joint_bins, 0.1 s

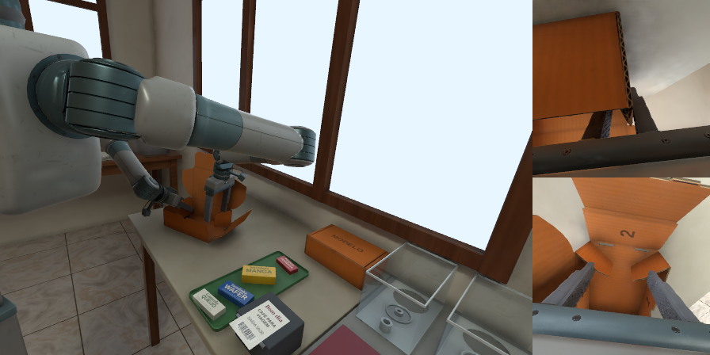R joints 76 32 -100 103 76 -67 -14, 567 -94 88, 2 16 -99, -100 5 -1, 95. L joints 72 24 -125 111 2 -78 120, 621 100 40, 79 -5 -61, 6 100 -1, 29. Torso joints 773. Base. Camera -207 -639 556, 87 38 -31, 42 -91 7

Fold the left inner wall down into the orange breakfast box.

128 128 128 128 128 128 128 190 128 128 128 127 127 129 128 12 128 128 128 128
